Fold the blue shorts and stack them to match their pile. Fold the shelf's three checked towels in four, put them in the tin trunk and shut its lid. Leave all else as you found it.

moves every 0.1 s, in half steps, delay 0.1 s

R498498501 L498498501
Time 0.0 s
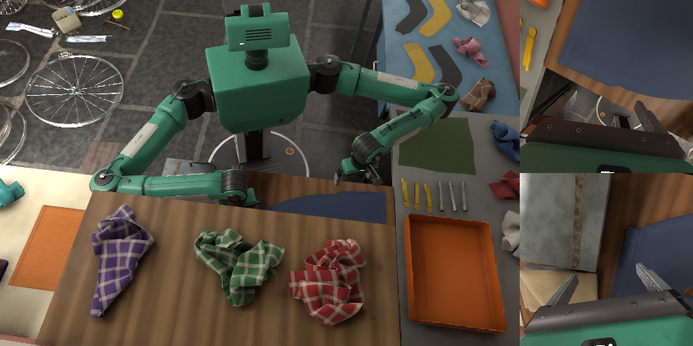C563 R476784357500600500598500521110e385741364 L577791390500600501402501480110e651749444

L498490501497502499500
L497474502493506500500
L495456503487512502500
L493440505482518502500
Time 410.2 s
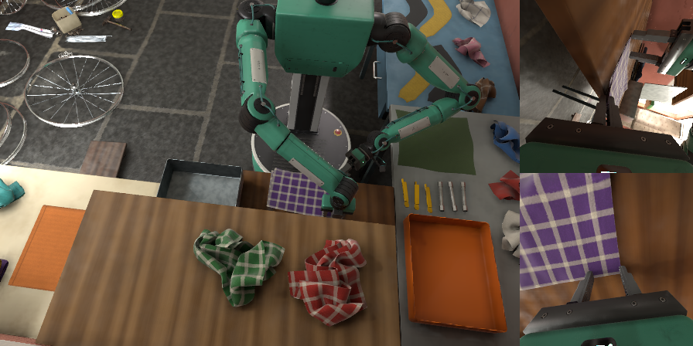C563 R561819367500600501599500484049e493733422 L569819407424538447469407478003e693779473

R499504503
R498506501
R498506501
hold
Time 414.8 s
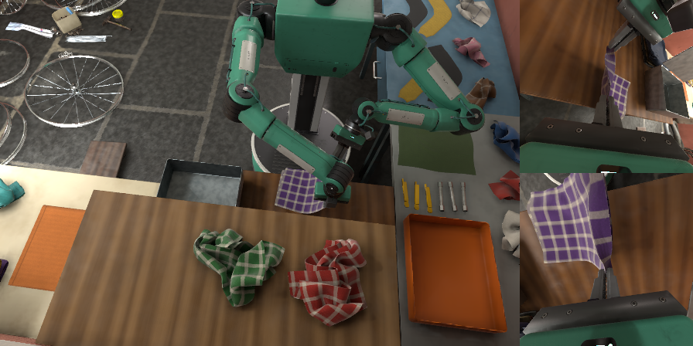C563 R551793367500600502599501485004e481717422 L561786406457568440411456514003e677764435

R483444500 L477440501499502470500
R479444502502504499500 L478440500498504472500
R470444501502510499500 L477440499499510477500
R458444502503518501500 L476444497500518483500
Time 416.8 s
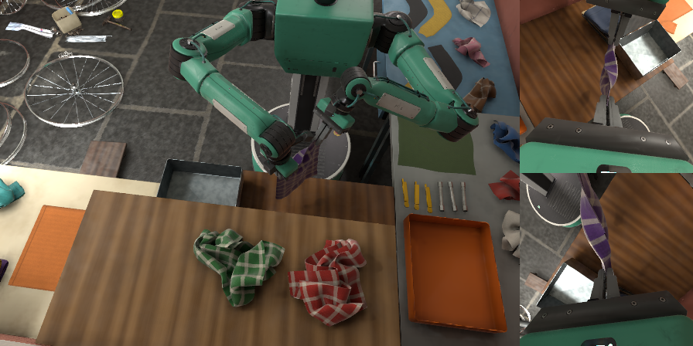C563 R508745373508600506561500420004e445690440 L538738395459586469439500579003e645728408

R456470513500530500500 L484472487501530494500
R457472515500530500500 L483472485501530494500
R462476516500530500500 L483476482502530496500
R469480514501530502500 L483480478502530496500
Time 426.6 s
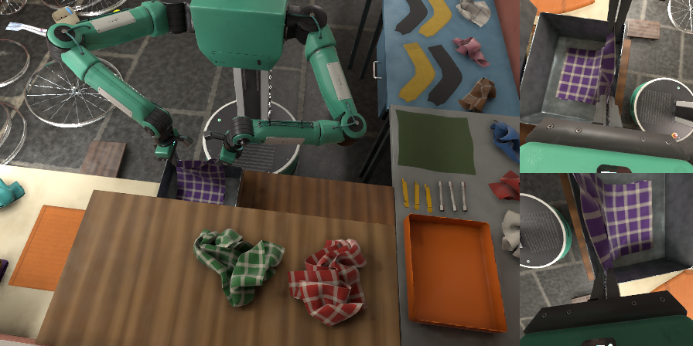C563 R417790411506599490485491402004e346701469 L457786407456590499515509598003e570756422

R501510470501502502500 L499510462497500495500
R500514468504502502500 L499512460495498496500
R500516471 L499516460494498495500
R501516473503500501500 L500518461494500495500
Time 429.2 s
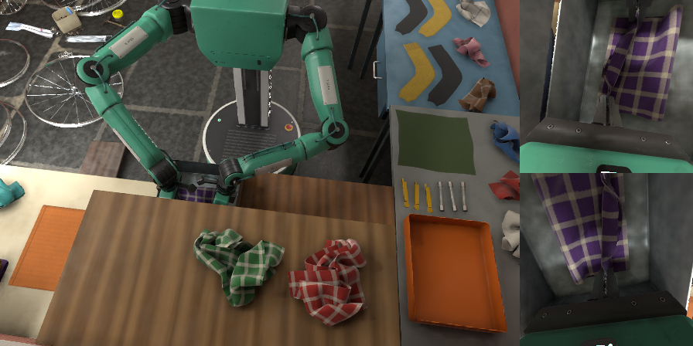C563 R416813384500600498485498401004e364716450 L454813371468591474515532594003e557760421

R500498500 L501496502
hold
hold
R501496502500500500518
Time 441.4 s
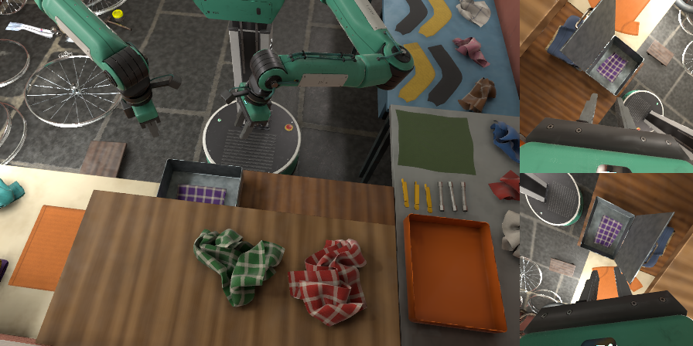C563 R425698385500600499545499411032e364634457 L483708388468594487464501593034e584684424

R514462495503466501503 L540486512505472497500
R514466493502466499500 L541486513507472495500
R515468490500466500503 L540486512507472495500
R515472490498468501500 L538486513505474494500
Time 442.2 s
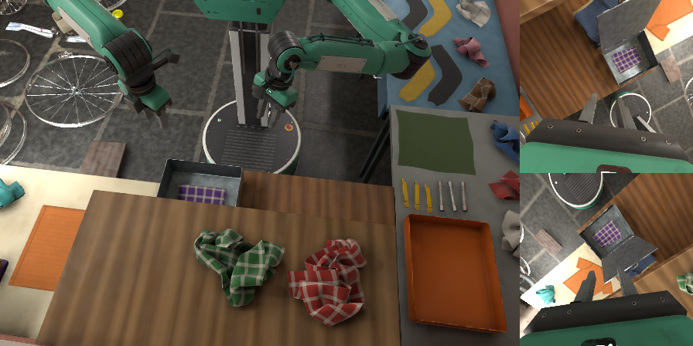C563 R431684380500600500583500444044e372631453 L501703392481597483429498570034e594679428

R513470491500466500503 L538486513505472497500
R515470490500468500500 L539486515504472495500
R513472491500468500500 L539486515505474494500
R513474494500470500500 L535486512507476495500
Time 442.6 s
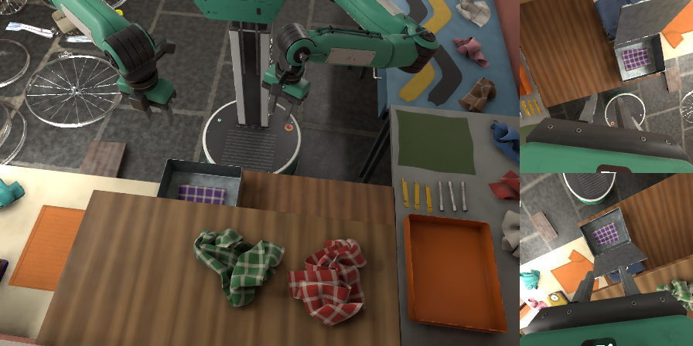C563 R434678377500600501594500466047e377630451 L509700394487598483416499554034e599677431

R511476495500474500503 L530488511505478497500
R507482495498480501500 L521492510502484496500
R505486497498486501500e517494496 L514494507501490497500
L506494505502494499500
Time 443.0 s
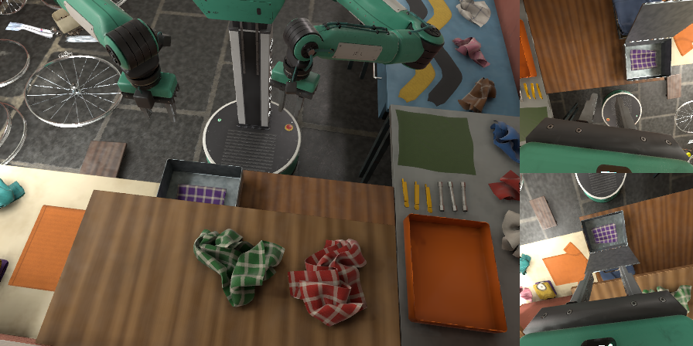C563 R437674376499600500599501483050e381629449 L515699396492598484409500542034e602675433

L501496504
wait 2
R498498504
hold
R496498505 L496498505
hold
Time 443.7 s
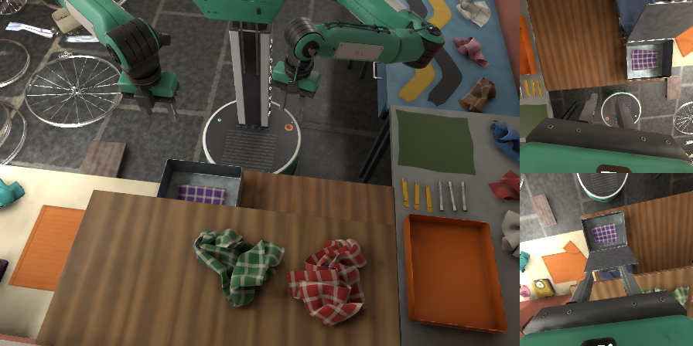C563 R437673375499600500599501485050e382628449 L516698396493599485408499540034e602675433

R496498505
hold
hold
B500501500
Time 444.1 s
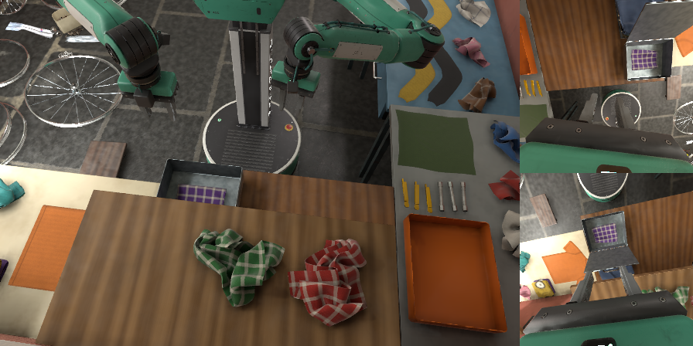C563 R437673376499600500599501485050e381628450 L516698396493599485408499540034e602675433

B503505500
B508514500
B513524500
B518533500
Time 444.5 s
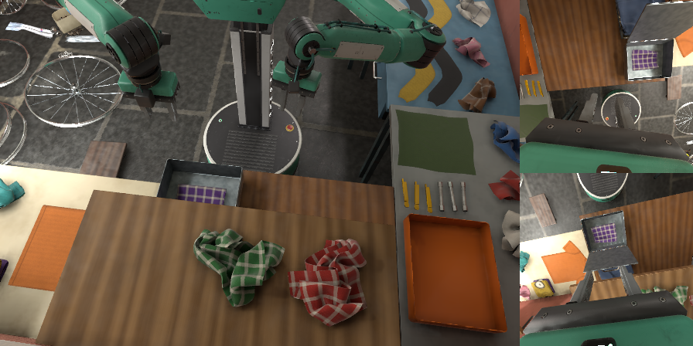C563 R438673375500600500599500485050e383628448 L517698395493599485408500540034e605675431

B523541500
R509498499500500500500 B527548500
B530553500
B532556500
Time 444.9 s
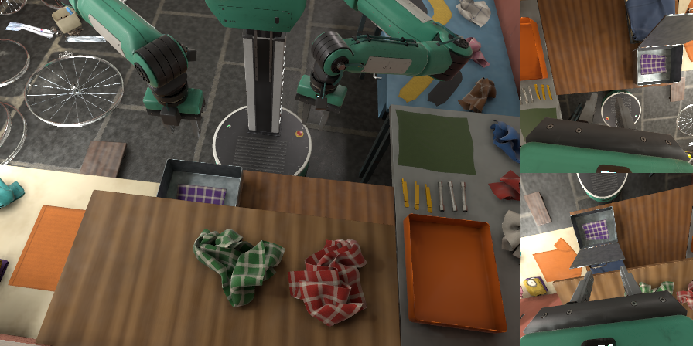C563 R454673362500600500599500485050e399628436 L533698383493599485408499540034e620675419

B533558500
B533559500
B531556500
B529553500
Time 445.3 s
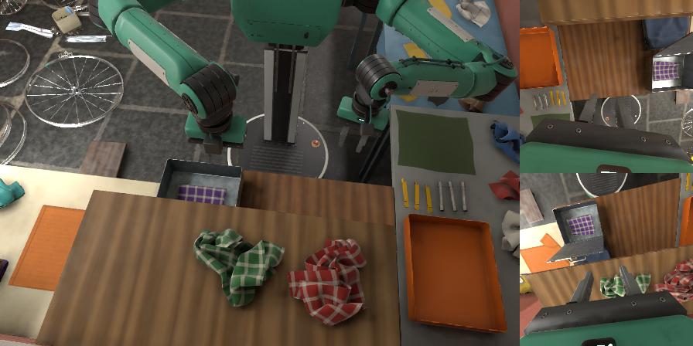C563 R476673344500600500599500485050e421628418 L555698365493599485408499540034e642675402

B526547500
B523540500
B518532500
B513524500
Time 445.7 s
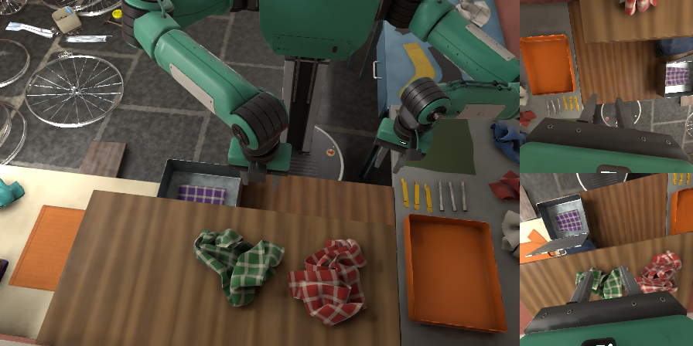C563 R496673329499600500599501485050e439628404 L575698350492599485408499540034e660675387

B508514500
hold
hold
hold
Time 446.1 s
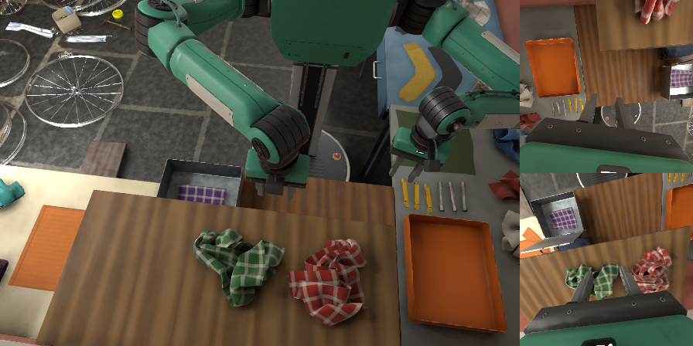C563 R502673324500600500599501485050e445628399 L581698345492599485408499540034e666675382

hold
hold
R503510491500496500497
R500520483500492500500 L499498503
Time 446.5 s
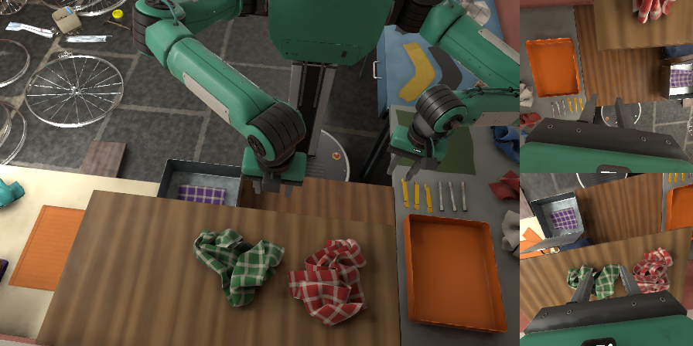C563 R501673325500600500599500485050e445628399 L580698346493599485408499540034e666675382

R499532474500488500500
R502540467500484500493
R503546462500482500500
R503548459498484501497
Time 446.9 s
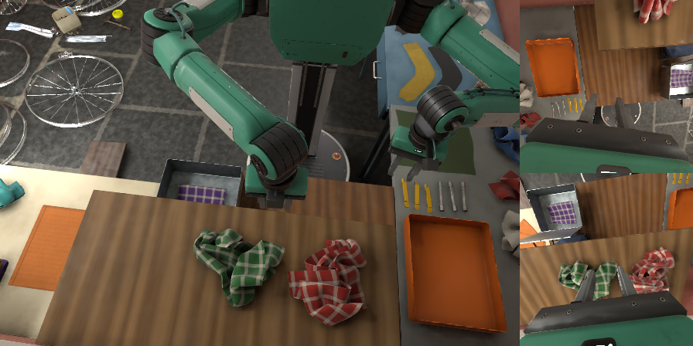C563 R501680319500600501600500493040e449633395 L580698346493599485408499540034e666675382

R505548461497484499500
R504546463499482498500
R500550471500482500500
R498554479498482501500
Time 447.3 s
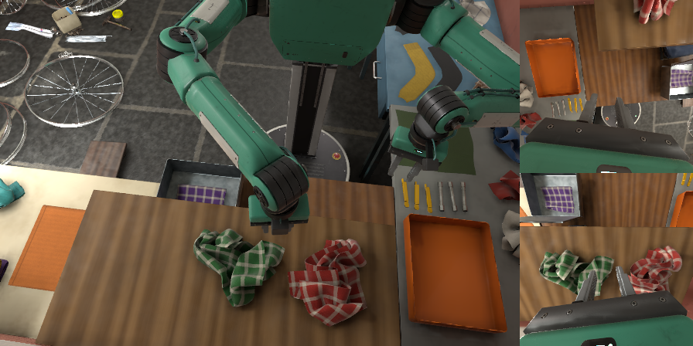C563 R502690310500600501600500506037e455640390 L580698346493599485408499540034e666675382

R495552486498484501500
R496544491498488501500
R498534494499490498500
R499522498499492498500
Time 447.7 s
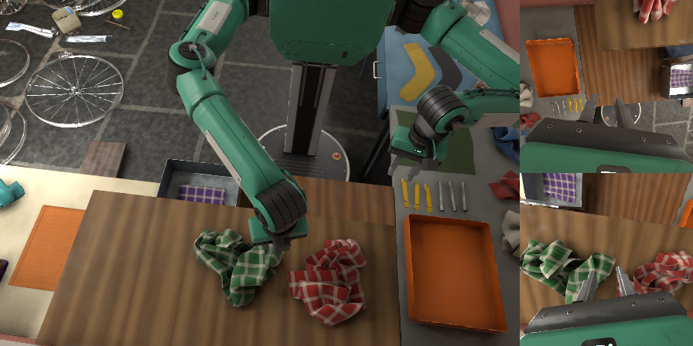C563 R502702305499600500598501518037e458647388 L580698346493599485408499540034e666675382

R497510502
R498502504
hold
hold
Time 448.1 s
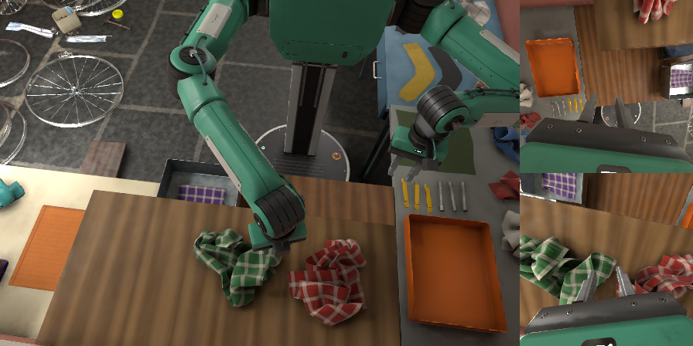C563 R502705305500600500598500521037e458649387 L580698346493599485408499540034e666675382

R499508503500500500497
R501518502
R502524503
R501524504
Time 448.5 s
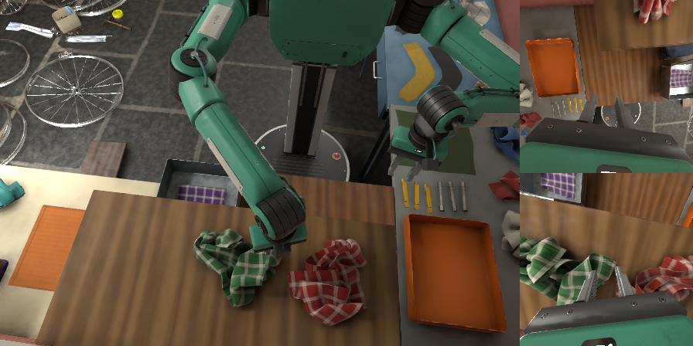C563 R503708304500600500598500521034e458650387 L580698346493599485408499540034e666675382

R498524504
R498522504
R498512504
R498504504
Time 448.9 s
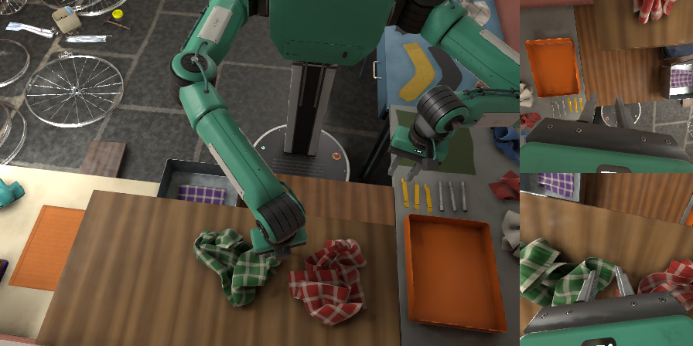C563 R503713305500600500598500521034e458653387 L580698346493599485408499540034e666675382

hold
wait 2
R498500504
R498504504
R498506504
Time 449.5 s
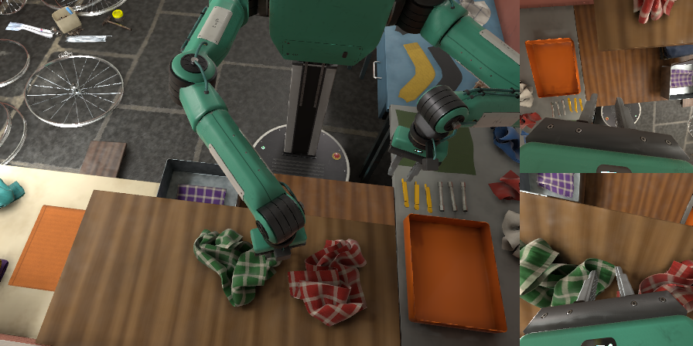C563 R503714305500600500598500521034e458653387 L580698346493599485408499540034e666675382

R498506504
R498504504
R498504504
R498506504
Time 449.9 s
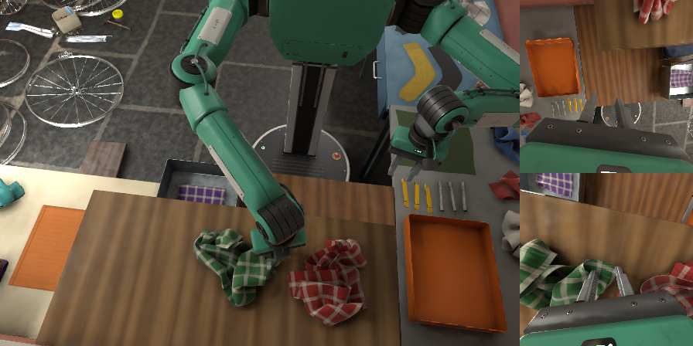C563 R503715305500600500598500521034e458654387 L580698346493599485408499540034e666675382

R498506504500500500494
hold
hold
hold
R498504504500500500494
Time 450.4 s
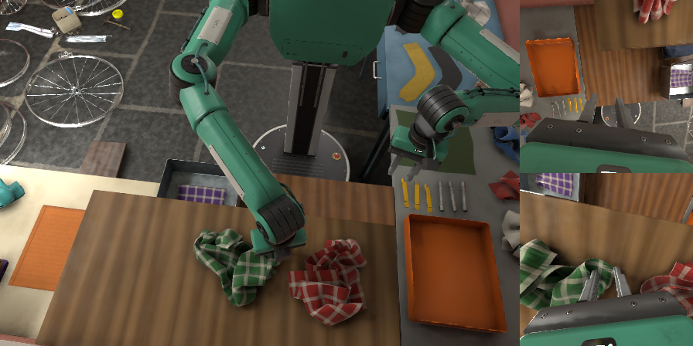C563 R503715305500600500598500521028e458654387 L580698346493599485408499540034e666675382

hold
R497504502500500500495
hold
R498504504500500500497
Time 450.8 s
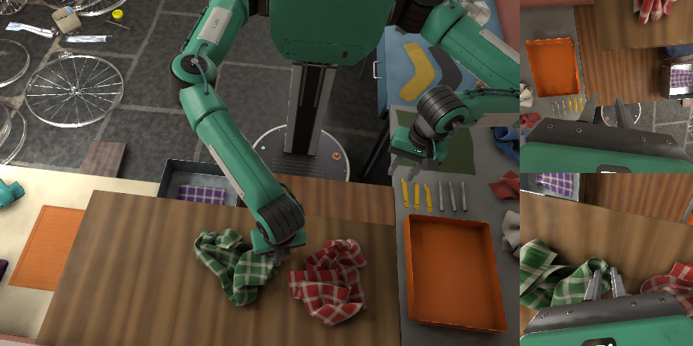C563 R503715305500600500598500521018e458654387 L580698346493599485408499540034e666675382

hold
R499506503500500500497
hold
R498504504500500500497
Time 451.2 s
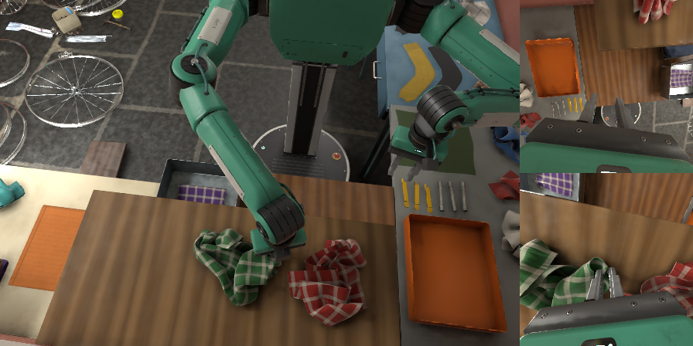C563 R503715305500600500598500521012e458654387 L580698346493599485408499540034e666675382

hold
R497506502500500500497
hold
R498504504
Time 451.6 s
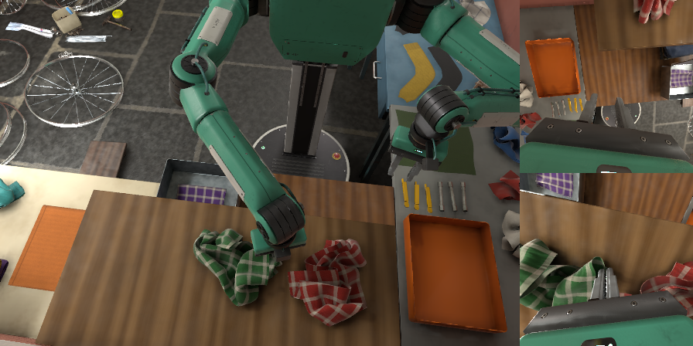C563 R503715305500600500598500521003e458654387 L580698346493599485408499540034e666675382

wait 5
R497506502
hold
hold
R498504504
hold
hold
R498506504
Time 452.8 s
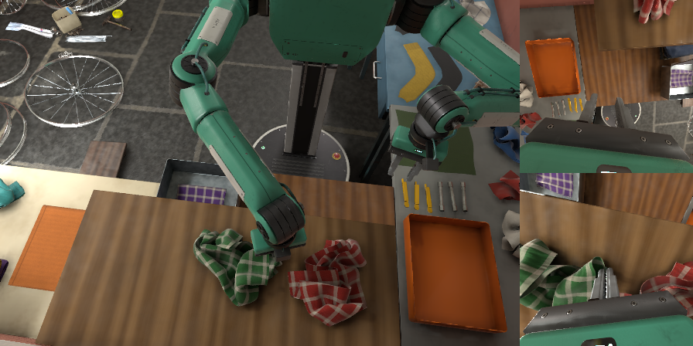C563 R503715305500600500598500521003e458654387 L580698346493599485408499540034e666675382

hold
R497504502
hold
hold
R498506504
hold
hold
hold
R498504504
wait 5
R498506504
hold
hold
hold
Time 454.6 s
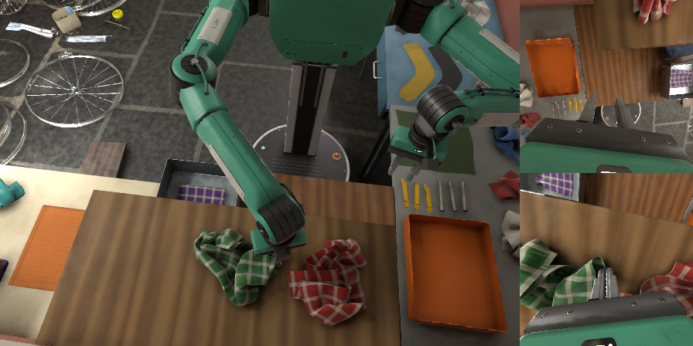C563 R503715305500600500598500521003e458654387 L580698346493599485408499540034e666675382

R498504504
hold
hold
R498506504
hold
hold
R498504504
hold
hold
R498506504
hold
hold
R498504504
hold
hold
R498506504
hold
hold
R498504504
hold
hold
R498506504
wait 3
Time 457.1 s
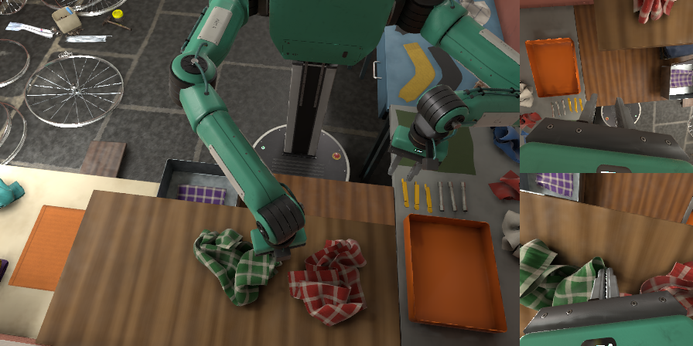C563 R503715305500600500598500521003e458654387 L580698346493599485408499540034e666675382

R495490503500504500500 L498498501502496503500
R493474505500508500500 L499498503506490505500
R493450507502512499500 L501498504510482508500
R491434511502514499500 L502496506511476509500
R486426515497516499500 L502496506512474511500
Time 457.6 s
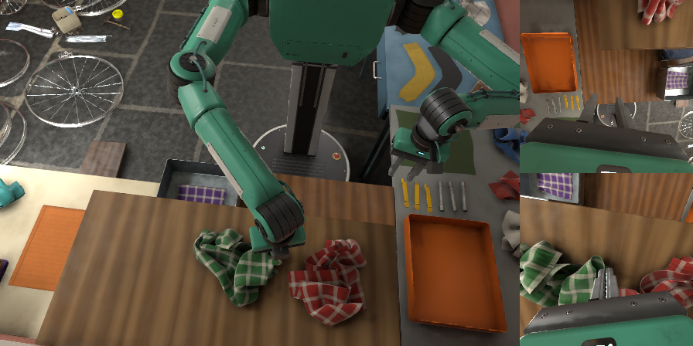C563 R502710305500600500599500516003e457652387 L580698346490599489406495533034e667675383

R484430516494518499500 L501496504513476513500
R481432518493520500500 L498498504513476513500
R479434519493520500500 L498498504512476511500
R479432519493520500500 L501496504512476511500
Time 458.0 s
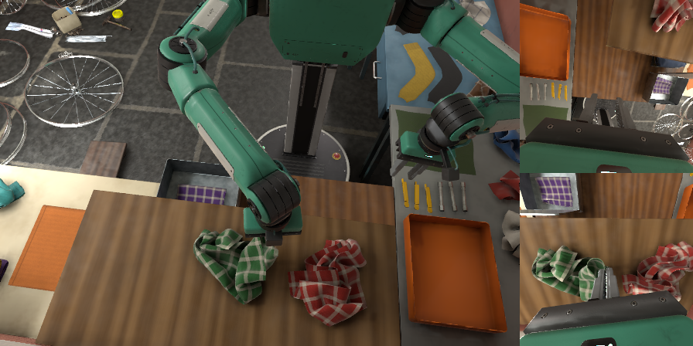C563 R499695307500600497600500503003e453644390 L581698346483598496402484514034e669677384

R482432520493520500500 L502496503513474513500
R483432521491520501500 L502496503513474513500
R484432523491522501500 L501496504514476510500
R486432526491526501500e490458521 L499496503514476510500
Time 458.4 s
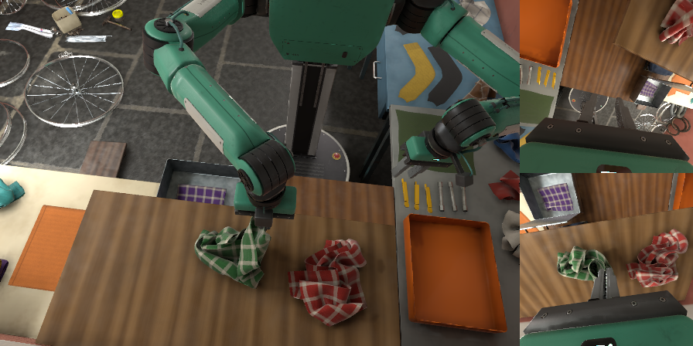C563 R495681311498600491599500488003e447636395 L581698346475597501403475493034e671679386

R490436528492528503500 L499496503512476511500
R491434530492528503500 L501496502513476513500
R493434532492528503500 L501496502513476513500
R493434532492530503500 L499496503513474513500
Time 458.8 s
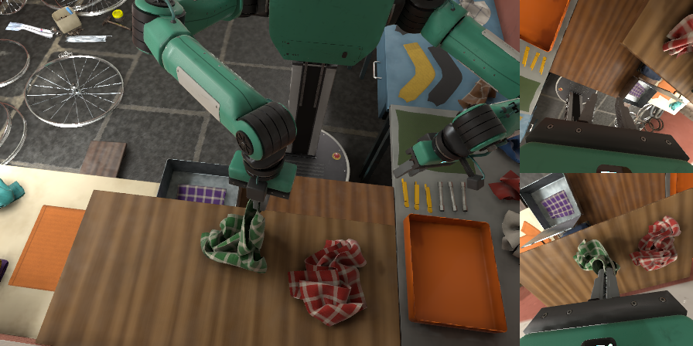C563 R493667316494599486595501468003e444626400 L581697346466594506409469473034e673680388

R493436532492530503500 L499496503512474511500
R495440532492530503500 L499496503512476511500
R499444534492530503500 L501496502513476513500
R509456535497530502500 L501496502513476513500e511500512
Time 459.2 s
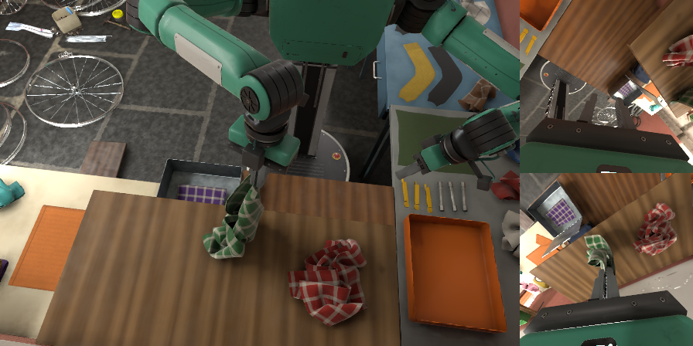C563 R492654322488598482585500448003e444618405 L582697346457590508419465453034e676682391

R517466539500532500500 L501496502515476511500
R523472540500532500500 L499496503517480515500
R524472542500534500500 L498498504518484516500
R524470542500534500500e527474508 L498498504518486516500
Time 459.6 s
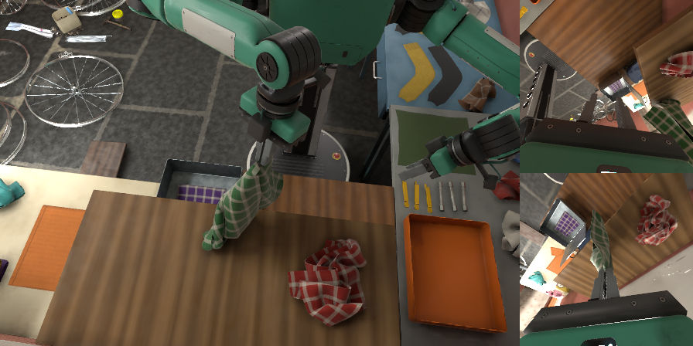C563 R496646330483597483571500429003e446612408 L582696346447584510431465436034e679682395

R523472540500532500500e527474511 L496496505521486517500
R524472542502532499500e526476509 L496496505521486517500
R523474540501532497500e525472512 L498498504521486517500
R524482535500530490500e517472518 L498496504520486518500
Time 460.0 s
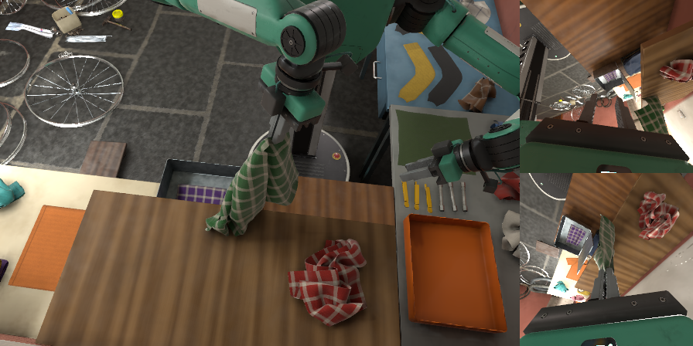C563 R502640338479597488551500414003e451606411 L582696346436575516443468424034e681685398

R527492530498526482500e502484513 L498496504520486518500
R527498525497524478500e490498507 L497496502521486517500
R524500525499524477500 L497496502520486515500
R526500524499524477500 L498496501520486515500
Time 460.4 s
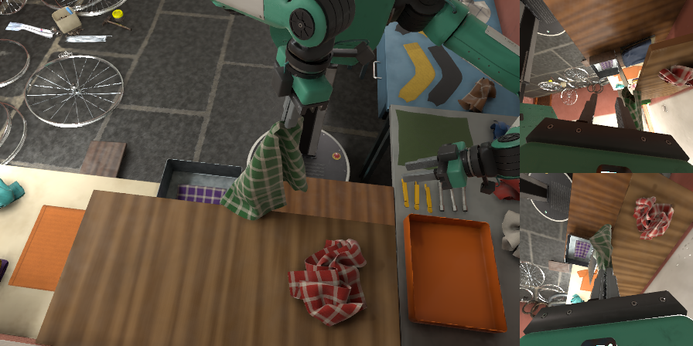C563 R508638344488599490532495405003e451602415 L582696347425563519456474414034e684687401

R529500524497524478500 L498496501520486518500
R530498526497524478500 L499496503520486518500
R528496527497524478500 L501496504521486517500
R527496525499524477500e478510503 L499496503521486517500
